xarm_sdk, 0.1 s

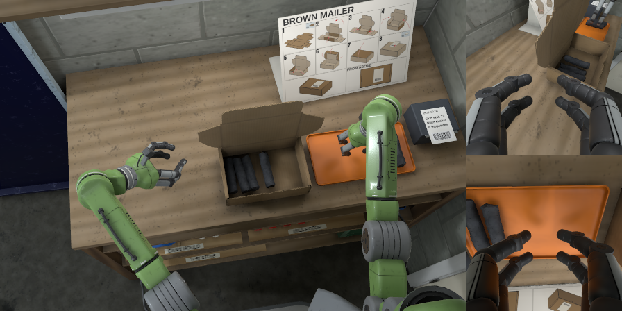R 592 -284 908, 8 1 -100, -1 100 0, 35, tips 18 -26 146, 18 26 147, -18 26 147, -18 -26 147. L 589 241 1007, 42 -70 -58, -86 -51 0, 35, tips 18 25 147, 18 -25 147, -18 -25 147, -18 26 146. Base. Camera 104 145 2204, 37 -5 -93, -15 -99 -1
right.set_servo_cartesian([591.7, -284.4, 908.0, 179.8, 4.6, -179.3])
right.set_gripper_position(238)
right.move_thumb(18.4, -25.5, 146.4)
right.move_index(18.4, 25.8, 146.8)
right.move_middle(-18.4, 26.0, 146.7)
right.move_ring(-18.4, -25.6, 146.6)
left.set_servo_cartesian([589.4, 240.7, 1007.3, -179.8, -54.8, -59.3])
left.set_gripper_position(233)
left.move_thumb(18.3, 25.2, 146.6)
left.move_index(18.4, -25.3, 146.6)
left.move_middle(-18.4, -25.3, 146.5)
left.move_ring(-18.4, 25.5, 146.3)
base.move(0.0, 0.0, 0.0)

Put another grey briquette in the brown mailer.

right.set_servo_cartesian([595.4, -345.4, 894.8, 180.0, 5.0, -179.6])
right.move_thumb(18.4, -25.6, 146.3)
right.move_index(18.4, 26.1, 146.7)
right.move_middle(-18.4, 25.6, 146.6)
right.move_ring(-18.4, -25.7, 146.5)
left.set_servo_cartesian([589.4, 240.6, 1007.3, -179.8, -54.8, -59.3])
left.set_gripper_position(230)
left.move_thumb(18.3, 25.4, 146.6)
left.move_index(18.4, -25.6, 146.6)
left.move_middle(-18.4, -26.1, 146.3)
left.move_ring(-18.4, 26.5, 146.1)
base.move(0.0, -0.1, 0.0)
